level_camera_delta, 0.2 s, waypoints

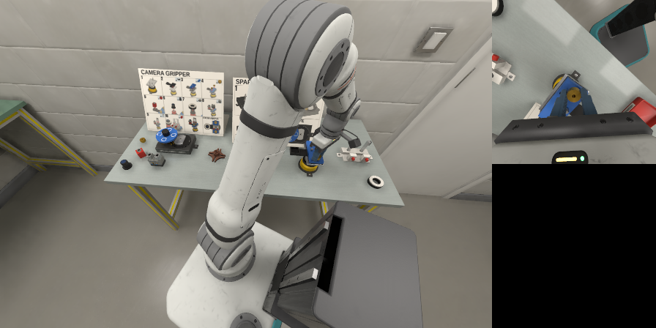R 282 513 441, 0 100 1, -79 1 -61, 25. Base. Head -62 52. Camera 632, 0 79 62, 100 0 0

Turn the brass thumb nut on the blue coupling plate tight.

R500500499500628501491 B500500500 E502500
